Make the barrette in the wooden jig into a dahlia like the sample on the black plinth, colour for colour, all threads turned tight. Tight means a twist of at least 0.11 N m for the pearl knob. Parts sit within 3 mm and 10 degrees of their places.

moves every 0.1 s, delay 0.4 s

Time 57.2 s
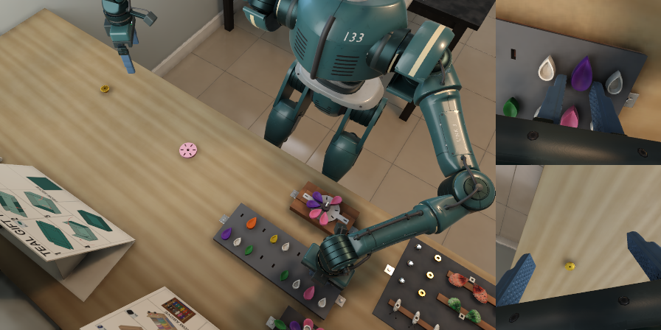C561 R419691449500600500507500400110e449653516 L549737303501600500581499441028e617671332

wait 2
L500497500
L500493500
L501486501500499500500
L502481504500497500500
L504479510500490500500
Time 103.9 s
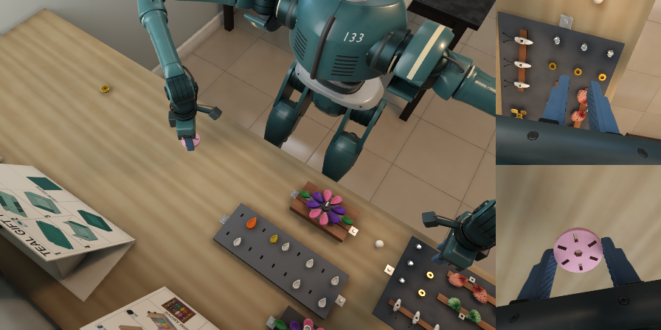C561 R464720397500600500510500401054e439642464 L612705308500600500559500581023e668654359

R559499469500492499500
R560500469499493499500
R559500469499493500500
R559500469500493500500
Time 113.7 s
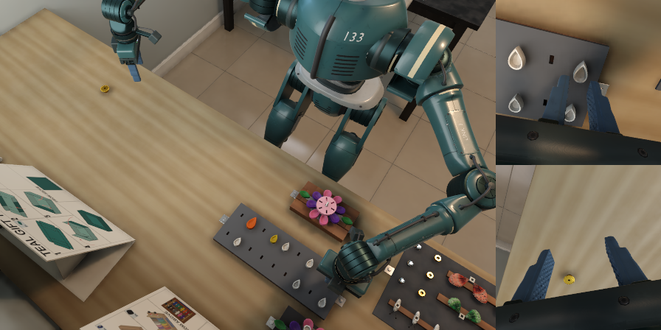C561 R419705449500600500507500400062e450655518 L557733298501600500581499441023e623672333

L500502500
hold
hold
L500500500500500501490
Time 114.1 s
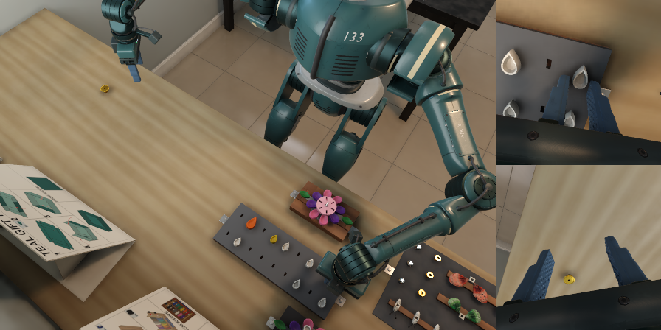C561 R419705449500600500507500400062e450655518 L557736298501600500581499441023e623673334

hold
hold
hold
L500499500500500500496
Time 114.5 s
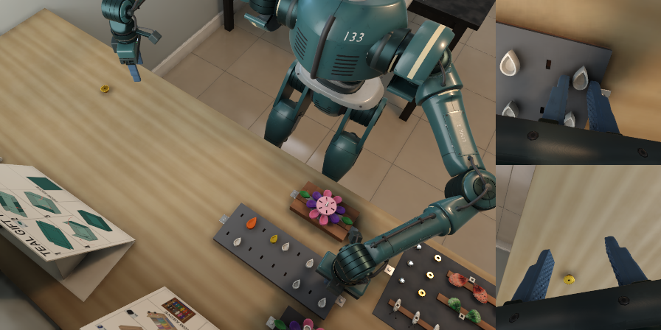C561 R419705449500600500507500400062e450655518 L557737298501600500581499441022e623673334

hold
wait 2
L500497500
L500492500
L500483501500499500500
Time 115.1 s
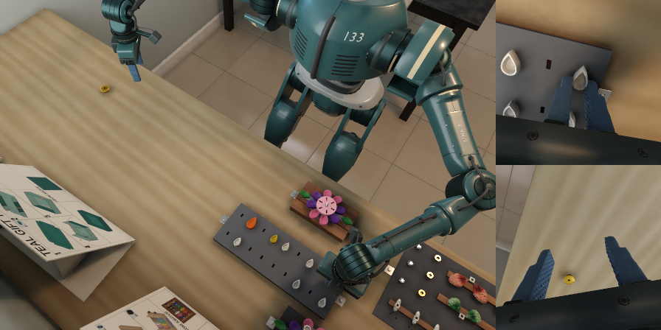C561 R419705449500600500507500400062e450655518 L557736298500600500581500441016e623673334

L501477504500497499500
L502472512500489500500
L503472521501480500500
L505478532501469500500e518491503
L506485541501460500500
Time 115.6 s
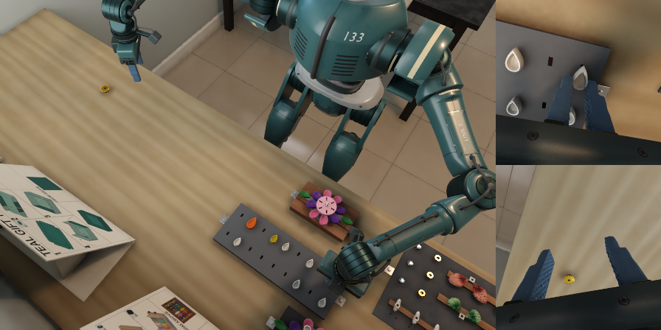C561 R419705449500600500507500400062e450655518 L557733298500600499581500441016e624672334

L507492547501455500500
R500500500 L507497549501453500500
L508500548501452500500
L508501548501453500500
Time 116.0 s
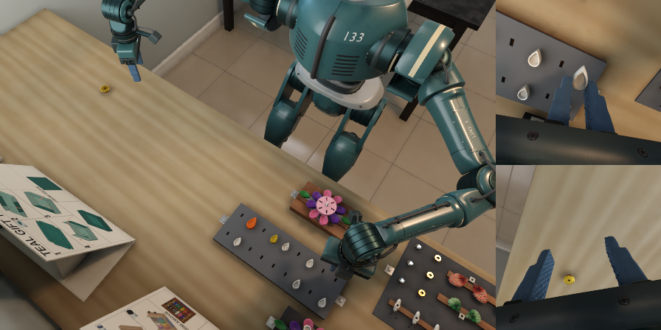C561 R419705449500600500507500400062e450655518 L558722306500600499594500465016e629669334

L507501545501456500500
L506501539500461500500e507500503
L504502529500472500500
L502503518501483500500
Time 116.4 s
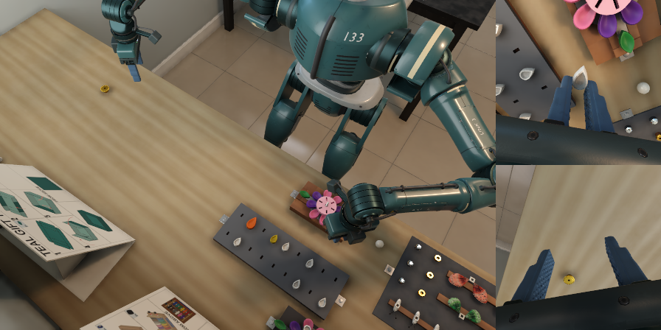C561 R419705449500600500507500400062e450655518 L561720325500600499595500530016e636669336

L501505508501491500500
L500505502
L500504500
hold
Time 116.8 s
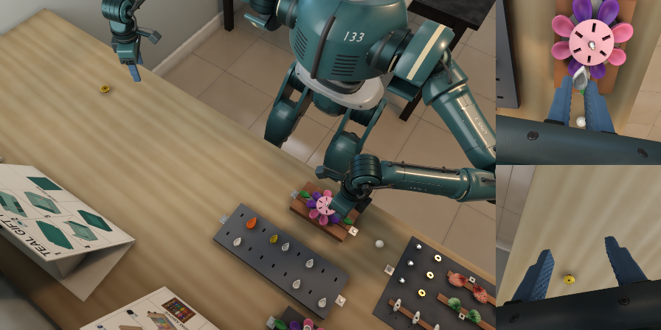C561 R419705449500600500507500400062e450654518 L564720342500600499564501576016e639670338

hold
hold
hold
L500501500
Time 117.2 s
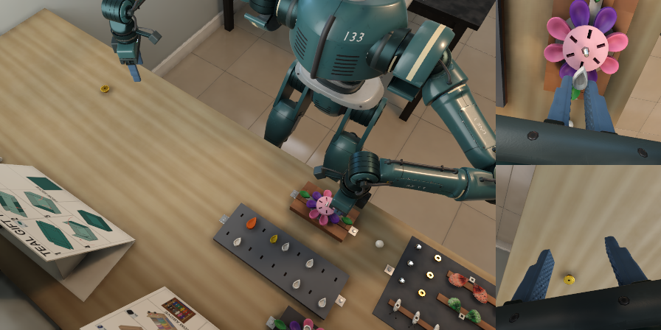C561 R419706449500600500507500400062e450654518 L564722344500600500560500580016e639670338

L500503500
L500505500
L500505500
L501506500
L501506500
L500505500
